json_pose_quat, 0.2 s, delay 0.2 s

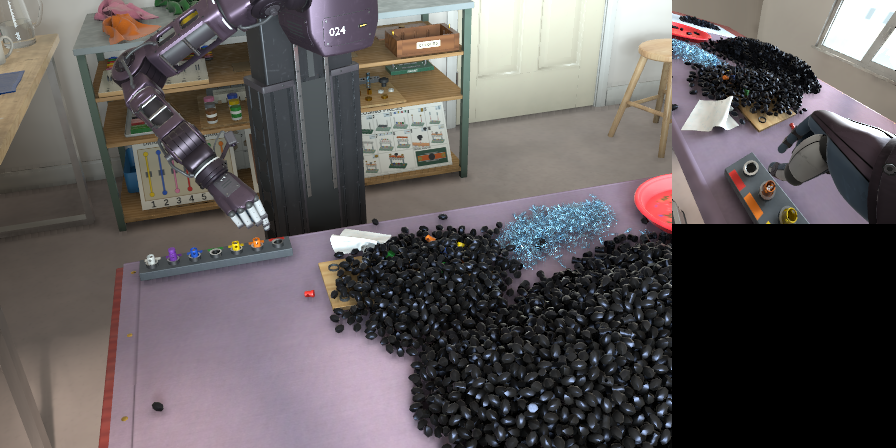R 302 -329 81, 4 37 -93, 99 9 8, 8, tips 13 25 104, 13 54 106, 6 37 62, -8 34 55, -18 33 50. Base. Camera 1402 -781 733, -76 42 -49, 52 85 -7
{"arm": {"position": [0.302, -0.329, 0.081], "rotation": [0.111, -0.658, -0.728, -0.155], "gripper": 0.008, "thumb": [0.013, 0.025, 0.104], "index": [0.013, 0.054, 0.106], "middle": [0.006, 0.037, 0.062], "ring": [-0.008, 0.034, 0.055], "little": [-0.018, 0.033, 0.050]}, "base": [0.000, 0.000, 0.000]}

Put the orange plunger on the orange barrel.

{"arm": {"position": [0.333, -0.282, 0.081], "rotation": [0.083, -0.537, -0.825, -0.155], "index": [0.013, 0.054, 0.105], "little": [-0.018, 0.033, 0.049]}}
